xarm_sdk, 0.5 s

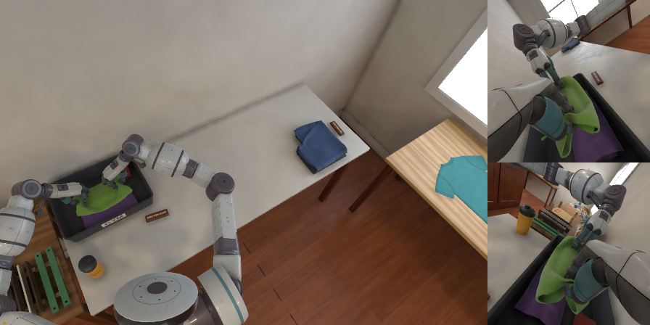R 833 -32 173, 0 11 -99, 0 99 11, 6, tips 21 43 153, 28 68 155, 6 71 153. L 830 139 175, 0 -10 -99, 0 99 -10, 1, tips 23 -43 153, 35 -65 155, 6 -65 154. Base. Camera -56 -58 1546, 41 -36 -84, -55 -83 8
right.set_servo_cartesian([832.7, -31.6, 172.6, 173.8, -0.2, -179.8])
right.set_gripper_position(42)
right.move_thumb(20.7, 43.4, 152.5)
right.move_index(28.4, 68.2, 154.9)
right.move_middle(6.1, 71.2, 153.3)
left.set_servo_cartesian([830.4, 139.4, 174.8, -174.2, 0.1, -179.8])
left.set_gripper_position(7)
left.move_thumb(23.2, -43.3, 153.3)
left.move_index(34.7, -64.5, 155.2)
left.move_middle(6.2, -64.7, 154.3)
base.move(0.0, 0.0, 0.0)

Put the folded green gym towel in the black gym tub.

right.set_servo_cartesian([834.4, -31.2, 119.5, 174.8, 0.0, -179.8])
right.set_gripper_position(0)
right.move_thumb(24.3, 68.1, 143.4)
right.move_index(28.9, 49.5, 147.3)
right.move_middle(6.5, 64.5, 150.4)
left.set_servo_cartesian([833.0, 141.4, 121.1, -175.0, -0.1, -179.8])
left.set_gripper_position(0)
left.move_thumb(24.3, -69.9, 143.1)
left.move_index(29.1, -46.3, 147.2)
left.move_middle(6.5, -56.9, 150.2)
base.move(0.0, -0.1, 0.0)
